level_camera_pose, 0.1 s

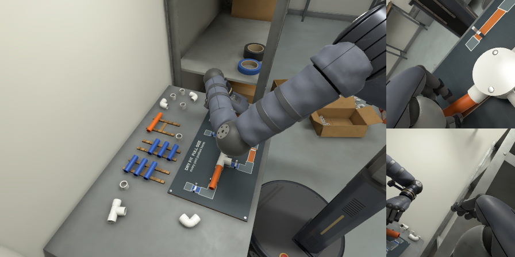R 465 549 736, -86 50 11, -50 -86 6, 96, tips 15 -12 123, 21 106 124, 4 106 125, -13 107 122, -28 104 102. L 171 664 662, 7 98 20, -91 -1 41, 7, tips 16 -31 124, 16 -61 125, 7 -45 63, -10 -43 56, -22 -42 51. Camera 700, -1 73 68, 100 1 0
R616637434414550511450414506096t500500500i500500500m500500500r500500500l500500500 L543666416507598520409499541007t500500500i500500500m500500500r500500500l500500500

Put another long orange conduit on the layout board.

L543667415505599512409499541000t502484495i502515495r500501499l501500500
